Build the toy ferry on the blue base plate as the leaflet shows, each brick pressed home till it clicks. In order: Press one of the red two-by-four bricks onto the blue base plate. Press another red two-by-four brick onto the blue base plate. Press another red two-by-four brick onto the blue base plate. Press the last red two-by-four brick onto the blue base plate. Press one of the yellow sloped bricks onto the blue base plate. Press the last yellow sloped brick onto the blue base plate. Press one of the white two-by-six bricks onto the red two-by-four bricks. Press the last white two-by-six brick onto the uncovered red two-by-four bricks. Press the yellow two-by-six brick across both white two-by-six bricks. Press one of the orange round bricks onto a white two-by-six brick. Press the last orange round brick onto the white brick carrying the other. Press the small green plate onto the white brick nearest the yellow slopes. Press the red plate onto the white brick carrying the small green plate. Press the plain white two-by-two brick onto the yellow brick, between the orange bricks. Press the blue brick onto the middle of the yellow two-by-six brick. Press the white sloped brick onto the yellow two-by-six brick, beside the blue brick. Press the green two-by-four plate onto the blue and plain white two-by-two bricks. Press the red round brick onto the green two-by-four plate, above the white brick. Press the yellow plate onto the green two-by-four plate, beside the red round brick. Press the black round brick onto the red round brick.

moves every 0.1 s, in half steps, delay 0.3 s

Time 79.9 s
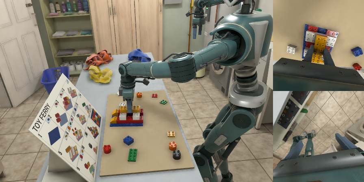C528 R598597635499600500551500586110e672532639 L482642475499600500496500400031e532568423

L500498500
hold
hold
hold
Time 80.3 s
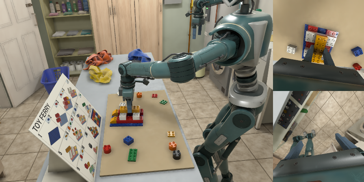C528 R597597635499600500551500586110e672532639 L482642475500600500496500400031e532568423

hold
hold
hold
L501500501500500500514
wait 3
L501488499
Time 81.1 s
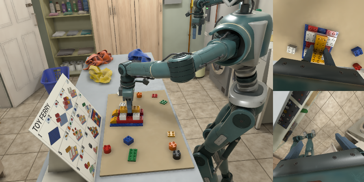C528 R597597635499600500551500586110e672532639 L482642475500600500496500400038e532568423

L502466496
L511456485500506500500
L526464469500516500500
L538480453500526500500
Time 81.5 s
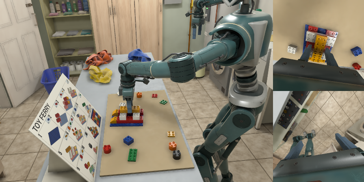C528 R597597635499600500551500586110e672532639 L482642475500600500496500400045e532568423

L544496444500534500500
L546508443500536500500
L547514442500536500500
L547516442500536500500e564512464
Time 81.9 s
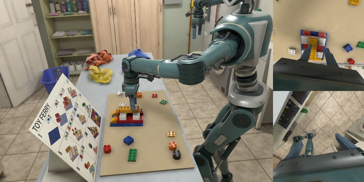C528 R597597635499600500551500586110e672532639 L488634467500600500483500402045e539567417

L546516443500536500500e563514468
L544516444500536500500e563512471
L546516443500536500500e565506474
L546516443500536500500e569508476
